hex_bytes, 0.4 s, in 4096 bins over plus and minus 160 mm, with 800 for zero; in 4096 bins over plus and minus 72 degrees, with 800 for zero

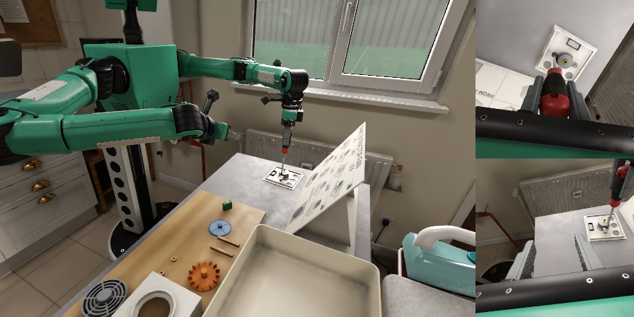R -37 291 719, 39 46 80, 90 0 -44, 56. L 188 341 798, 0 100 0, 25 0 97, 33. Base. Camera 525, 1 47 88, 100 -3 0

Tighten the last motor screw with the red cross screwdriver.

8008008008008008007CC7FF7FB7F57FD7FE34FFFA800800800
